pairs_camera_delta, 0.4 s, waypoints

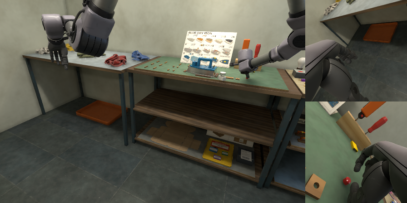R 636 -173 1122, 40 76 52, 48 -65 58, 11, tips 15 28 109, 23 65 110, 5 43 75, -11 40 66, -27 37 59. L -449 -187 872, -1 90 43, 47 38 -80, 96, tips 15 12 123, 26 -105 124, 5 -106 125, -16 -106 122, -40 -102 103. Base. Camera 1141, 1 -90 -43

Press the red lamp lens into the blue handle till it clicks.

R: position x=-3 y=+3 z=-4 rotation rx=+10.1 ry=+9.8 rz=+28.3 thumb thumb_x=+0 thumb_y=+0 thumb_z=-1 index index_x=+0 index_y=-1 index_z=+0 middle middle_x=+0 middle_y=+0 middle_z=+0 ring ring_x=+0 ring_y=+0 ring_z=+0 little little_x=+0 little_y=+0 little_z=+0 | L: position x=+0 y=+0 z=+0
